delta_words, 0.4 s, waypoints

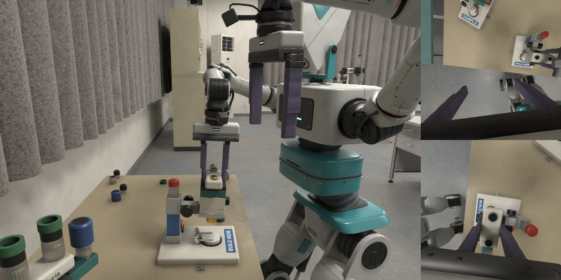R 8 314 815, -5 100 0, -100 -5 -1, 47. L 117 106 566, 0 100 0, -27 0 96, 128. Base. Camera 1284, 0 24 97, 100 0 0

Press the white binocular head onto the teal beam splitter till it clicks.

R right 0 tipaway 0 open 17 L right 0 B500500500
